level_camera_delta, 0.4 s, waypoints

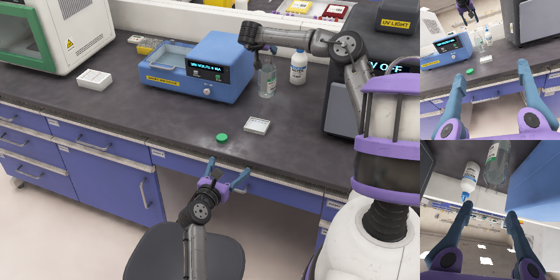R 150 720 1337, 29 64 71, -93 0 37, 66. L 5 847 861, 46 5 89, 89 0 -46, 100. Camera 964, -4 65 76, 100 6 0

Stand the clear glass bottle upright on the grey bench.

done
